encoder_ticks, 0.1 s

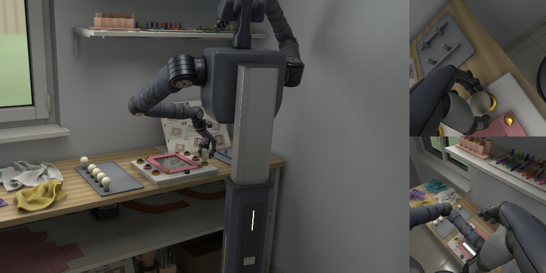R joints 103 28 -33 113 -68 97 -109, 288 -28 1459, -33 38 -87, 76 65 0, 96, tips 15 -12 123, 21 106 124, 4 106 125, -13 107 122, -28 104 102. L joints 54 26 -90 98 55 -57 1, 408 6 838, -7 24 -97, -26 93 25, 42, tips 15 -18 124, 24 -75 125, 6 -75 126, -10 -40 65, -22 -40 58. Torso joints 800. Base. Camera -1414 618 1503, 91 -30 -28, -30 -95 5
3225,2364,1673,3336,1278,3153,805,96,15,-12,123,21,106,124,4,106,125,-13,107,122,-28,104,102,2659,2341,1027,3163,2670,1398,2060,42,15,-18,124,24,-75,125,6,-75,126,-10,-40,65,-22,-40,58,800,0,0,2048

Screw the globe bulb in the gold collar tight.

3225,2364,1674,3336,1278,3154,805,96,15,-12,123,21,106,124,4,106,125,-13,107,122,-28,104,102,2587,2339,1084,3207,2478,1307,2416,33,15,-23,124,24,-71,125,6,-69,126,-10,-40,66,-21,-39,59,800,0,0,2048
